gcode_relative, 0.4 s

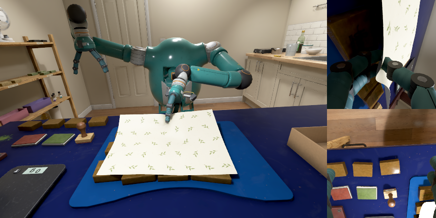R 368 -426 1078, 0 0 -100, 0 100 0, 126, tips 0 -75 146, 12 74 147, -12 74 147. L 600 -64 910, 73 -32 -60, 60 -11 79, 0, tips 0 5 147, 12 -4 147, -12 -6 148. Camera 1128 -59 1179, -92 -4 -39, -1 100 -6

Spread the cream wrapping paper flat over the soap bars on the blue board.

T2 G91 G1 X2.1 Y0.3 Z-0.2 A-0.3 B4.2 C0.0 S4.1
T2 M100 (thumb) 0.0 19.6 3.5
T2 M100 (index) 0.0 -17.8 2.1
T2 M100 (middle) 0.0 -17.9 3.0
